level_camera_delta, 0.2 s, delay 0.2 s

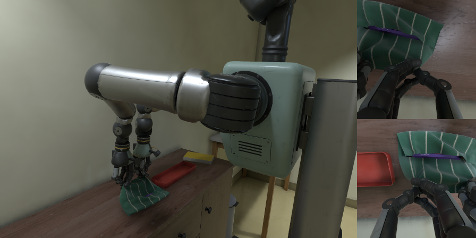R -138 473 1003, 0 100 -1, -53 -1 -85, 0, tips 0 -3 142, 23 -3 142, 0 12 148, -23 -3 143. L -211 474 904, -1 100 1, -53 1 -85, 0, tips 0 3 142, 23 2 143, 0 -13 148, -23 3 143. Base. Camera 1359, 1 21 98, 100 -5 0

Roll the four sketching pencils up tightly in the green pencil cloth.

R535472478500500500500t500511494i500500501m500484494r500500499 L534471477499500499500t500489494i500500500m500515495r500500499 B500500500
